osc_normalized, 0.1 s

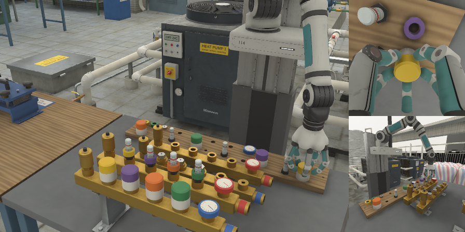R 519 310 61, 0 0 -100, 67 75 0, 43, tips 0 -28 147, 28 -9 147, 17 24 147, -17 24 146, -28 -9 147. Base. Camera 1520 390 712, -78 -43 -45, -49 87 0

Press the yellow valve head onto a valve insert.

[0.000, 0.000, 0.000, 0.000, 0.000, 0.000, 0.70, 0.000, 0.000, 0.000, -0.014, -0.002, 0.000, 0.003, 0.007, 0.000, 0.006, -0.009, 0.000, 0.011, -0.002, 0.000, 0.000, 0.000, 0.000]
